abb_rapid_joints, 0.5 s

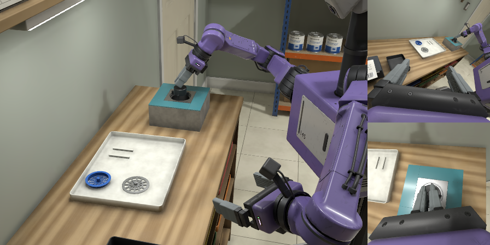R joints 122 104 86 128 48 104 0, 435 -445 143, 57 -11 -81, -17 -99 1, 10. L joints 154 4 -46 89 128 -139 121, 497 349 273, 31 -88 -37, -92 -38 13, 94. Torso joints 570. Base. Camera 749 937 793, -20 -84 -50, -97 23 0
T_ROB_R: MoveAbsJ [121.6,103.8,86.4,128.2,47.9,104.5,-0.1], vmax, fine, tool0;
T_ROB_R: g_MoveTo 10.3;
T_ROB_L: MoveAbsJ [153.9,4.4,-46.0,88.5,128.1,-139.2,120.9], vmax, fine, tool0;
T_ROB_L: g_MoveTo 94.0;
Set_torso [569.7];
Set_base [0.0,0.0,0.0];

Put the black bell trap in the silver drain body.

T_ROB_R: MoveAbsJ [120.9,105.5,84.0,129.8,47.5,101.3,1.7], vmax, fine, tool0;
T_ROB_R: g_MoveTo 0.0;
Set_base [0.3,0.0,0.0];
